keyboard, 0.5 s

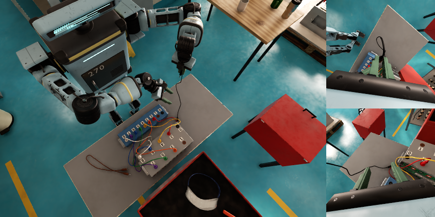R 55 902 450, 69 71 -11, -14 -2 -99, 58. L 115 800 560, 2 100 4, 87 0 -49, 12. Base. Camera 1149, 1 92 39, 100 -2 0

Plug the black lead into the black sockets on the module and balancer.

L> d3 r50 s14 i7 e29 l7 x11
